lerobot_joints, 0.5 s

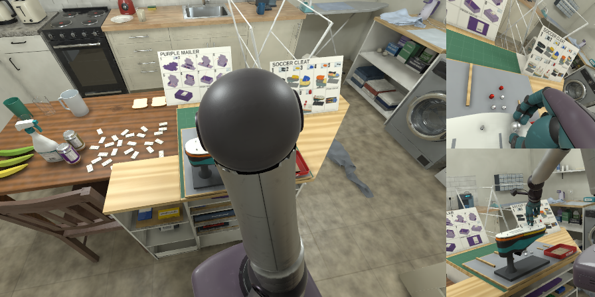R joints -32 18 -48 113 -14 24 44, 506 -125 229, -2 0 -100, 73 -69 -1, 21, tips 15 29 124, 24 65 125, 6 64 125, -10 40 66, -21 39 59. Torso joints 767. Base. Camera 15 129 770, 62 -20 -76, -31 -95 0
{"j1.pos": -32.5, "j2.pos": 17.9, "j3.pos": -48.3, "j4.pos": 113.3, "j5.pos": -14.1, "j6.pos": 24.2, "j7.pos": 43.8, "grip.pos": 22, "thumb_x.pos": 15.1, "thumb_y.pos": 28.8, "thumb_z.pos": 124.0, "index_x.pos": 23.9, "index_y.pos": 65.3, "index_z.pos": 125.5, "middle_x.pos": 6.2, "middle_y.pos": 64.2, "middle_z.pos": 124.8, "ring_x.pos": -9.7, "ring_y.pos": 40.2, "ring_z.pos": 65.9, "little_x.pos": -21.0, "little_y.pos": 38.8, "little_z.pos": 59.5, "t1.pos": 767.2, "forward.pos": 0.0, "left.pos": 0.0, "turn_left.pos": 0.0}

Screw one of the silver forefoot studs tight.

{"j1.pos": 11.5, "j2.pos": 11.5, "j3.pos": -8.6, "j4.pos": 114.7, "j5.pos": 19.4, "j6.pos": 18.4, "j7.pos": -24.1, "grip.pos": 21, "thumb_x.pos": 15.0, "thumb_y.pos": 29.0, "thumb_z.pos": 124.0, "index_x.pos": 23.9, "index_y.pos": 65.4, "index_z.pos": 125.5, "middle_x.pos": 6.2, "middle_y.pos": 64.4, "middle_z.pos": 124.9, "ring_x.pos": -9.8, "ring_y.pos": 40.3, "ring_z.pos": 66.1, "little_x.pos": -20.8, "little_y.pos": 38.8, "little_z.pos": 59.5, "t1.pos": 767.2, "forward.pos": 0.1, "left.pos": 0.2, "turn_left.pos": 0.0}
